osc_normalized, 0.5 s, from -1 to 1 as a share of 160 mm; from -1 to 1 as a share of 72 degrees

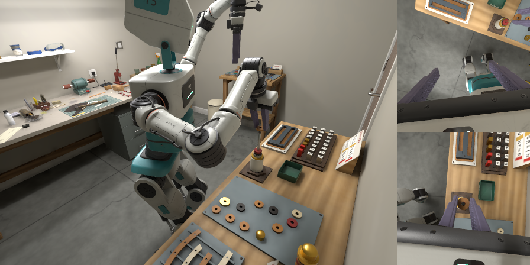R 456 -94 226, 19 33 -93, 86 -51 0, 29. L 337 160 439, 0 0 -100, 0 -100 0, 128. Base. Camera 389 -832 604, -22 85 -49, 97 22 -5

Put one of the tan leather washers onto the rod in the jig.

[0.001, -0.001, -0.031, 0.000, 0.000, 0.000, 0.69, 0.000, 0.000, 0.000, 0.000, 0.000, 0.000, -1.00, 0.000, 0.000, 0.000]
